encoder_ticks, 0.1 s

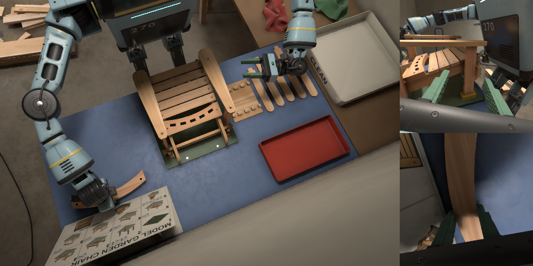R joints 105 38 -110 52 -80 68 103, 612 -403 25, 0 -1 -100, -100 -1 0, 37. L joints 82 72 -89 94 -11 85 -128, 352 276 173, -35 -94 -2, -92 34 -19, 60. Torso joints 450. Base. Camera 782 -126 1112, -25 13 -96, 38 93 3
3238,2483,798,2642,1142,2818,3215,37,2977,2863,1031,3113,1923,3021,596,60,450,0,0,2048

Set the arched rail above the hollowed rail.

3280,2495,799,2690,1136,2852,3248,0,2977,2863,1031,3112,1923,3021,595,60,450,0,0,2048
